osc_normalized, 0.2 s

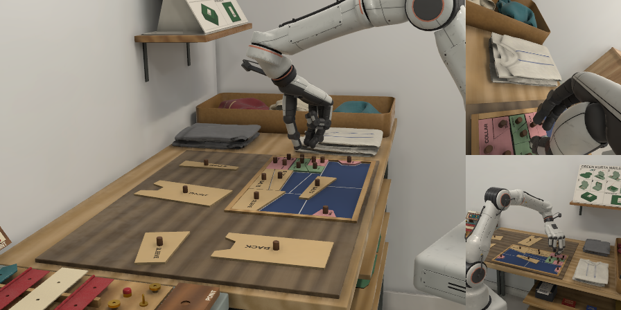R 617 -49 80, 1 0 -100, -28 -96 0, 20, tips 21 46 177, 34 87 178, 9 87 178, -14 57 94, -31 56 84. Base. Camera -322 1276 503, 65 -71 -27, -75 -66 -3

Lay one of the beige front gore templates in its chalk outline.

[-0.222, 0.219, 0.012, 0.001, -0.001, 0.308, 0.70, 0.000, 0.000, 0.000, 0.000, 0.000, 0.000, 0.000, 0.000, 0.000, 0.000, 0.000, 0.000, 0.000, 0.000, 0.000, 0.000, 0.000, 0.000]
